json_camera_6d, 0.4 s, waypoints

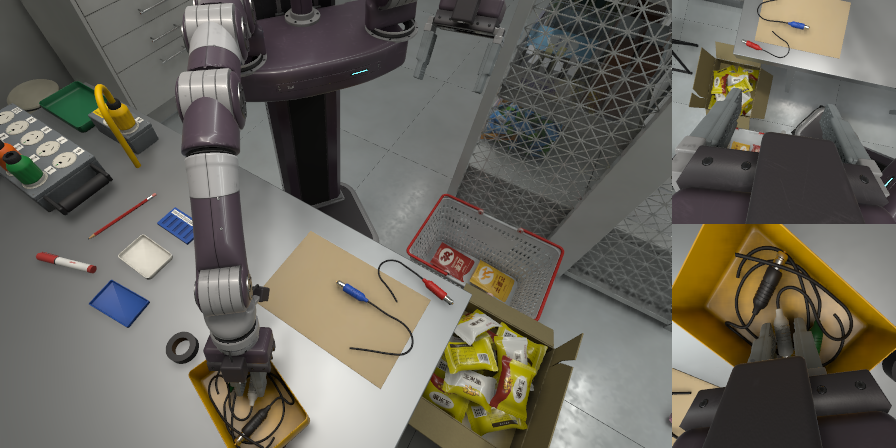R -144 273 620, 3 83 56, -100 0 6, 25. L 192 -247 621, -23 90 37, -85 -37 37, 94. Camera 693, -1 -56 -83
{"right": {"position": [-0.144, 0.273, 0.620], "rotation": [-0.051, 0.562, -0.825, -0.998, -0.004, 0.059], "gripper": 0.025}, "left": {"position": [0.192, -0.247, 0.621], "rotation": [-0.473, 0.228, -0.851, -0.850, -0.372, 0.373], "gripper": 0.094}}

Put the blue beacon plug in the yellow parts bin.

{"right": {"position": [-0.144, 0.269, 0.617], "rotation": [-0.051, 0.566, -0.823, -0.998, -0.004, 0.059], "gripper": 0.032}, "left": {"position": [0.192, -0.247, 0.621], "rotation": [-0.473, 0.228, -0.851, -0.850, -0.372, 0.373], "gripper": 0.094}}
